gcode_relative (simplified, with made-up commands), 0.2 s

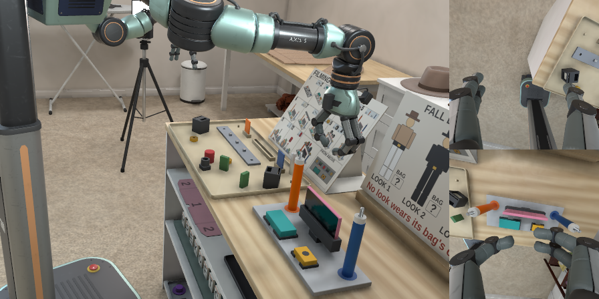R 382 -706 244, 0 0 -100, -11 -99 0, 28, tips 0 -23 129, 12 22 130, -12 22 130. L 567 183 218, 0 0 -100, 0 -100 0, 126, tips 0 75 145, 12 -74 147, -12 -74 147. Base. Camera -391 -1278 643, 58 71 -41, 79 -60 8

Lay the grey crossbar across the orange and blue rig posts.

T1 G91 G1 X11.2 Y32.2 Z-8.9 A0.0 B0.1 C4.5 S29.8
T1 M100 (index) 0.0 1.1 0.0
T1 M100 (middle) 0.0 1.2 0.1
